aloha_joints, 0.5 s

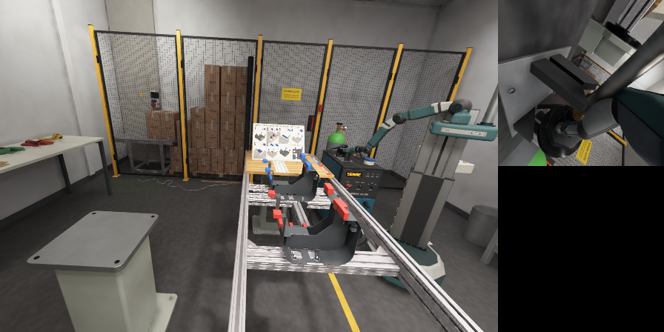R joints 108 103 53 -54 -87, -201 -683 14, -82 -55 -19, 57 -82 -8, 34, tips 36 19 126, 24 72 129, 2 64 128. Torso joints 937. Base. Camera 2026 -226 517, -75 -56 -34, -61 79 5
[1.891, 1.790, 0.923, -0.940, -1.522, 0.36, 0.036, 0.019, 0.126, 0.024, 0.072, 0.129, 0.002, 0.064, 0.128, 0.937, 0.000, 0.000, 0.000]

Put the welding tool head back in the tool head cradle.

[1.892, 1.808, 0.892, -0.933, -1.514, 0.20, 0.018, 0.053, 0.117, 0.020, 0.041, 0.120, 0.005, 0.049, 0.122, 0.938, 0.000, 0.000, 0.000]
